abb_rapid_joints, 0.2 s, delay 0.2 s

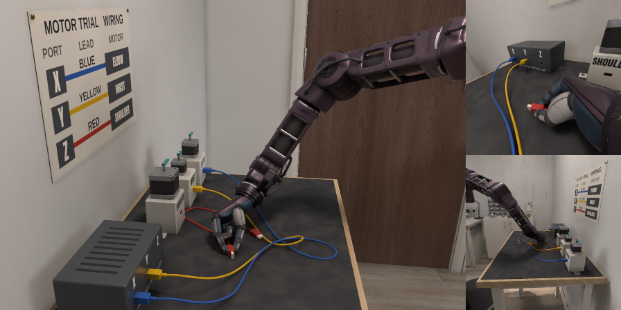R joints 43 73 -102 65 -133 -32 -86, 430 -441 13, 31 64 -70, 90 -44 0, 0, tips 12 29 104, 13 47 105, 5 36 58, -8 34 52, -17 33 47. Torso joints 723. Base. Camera 845 221 497, -51 -79 -34, -84 54 1
MoveAbsJ [43.5,73.1,-102.0,64.7,-132.8,-31.7,-85.6], vmax, fine, tool0;
g_MoveTo 0.0;
Set_thumb [12.3,29.2,103.9];
Set_index [13.5,47.3,105.2];
Set_middle [5.2,36.3,57.9];
Set_ring [-7.9,33.5,52.1];
Set_little [-17.4,32.8,46.5];
Set_torso [723.4];
Set_base [0.0,0.0,0.0];

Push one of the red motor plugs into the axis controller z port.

g_MoveTo 0.4;
Set_thumb [16.3,56.4,91.8];
Set_index [19.5,20.7,91.2];
Set_middle [5.2,36.4,54.0];
Set_ring [-7.8,33.5,49.1];
Set_little [-17.0,32.9,44.7];
Set_base [0.1,-0.1,0.0];
